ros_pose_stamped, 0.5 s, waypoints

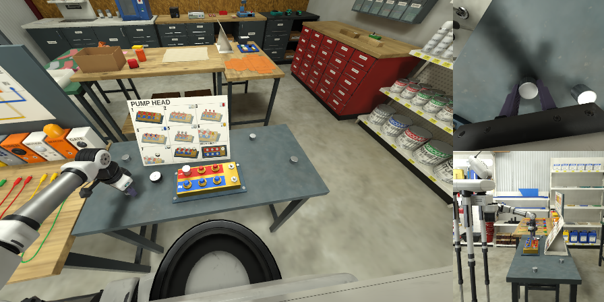R 572 355 20, 0 0 -100, 52 86 0, 33. Base. Head -7 50. Camera 247 -10 607, 64 -8 -76, -12 -99 0
pose: {position: {x: 0.5722, y: 0.3550, z: 0.0196}, orientation: {x: 0.268, y: 0.964, z: 0.001, w: 0.002}}
gripper: {position: 0.0326}
base: {forward: 0.0000, left: 0.0000, turn_left: 0.000}
head: {pan: -0.123, tilt: 0.866}

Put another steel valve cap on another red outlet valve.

pose: {position: {x: 0.5754, y: 0.3335, z: 0.0607}, orientation: {x: 0.178, y: 0.984, z: 0.002, w: 0.002}}
gripper: {position: 0.0224}
base: {forward: 0.0000, left: -0.0001, turn_left: 0.000}
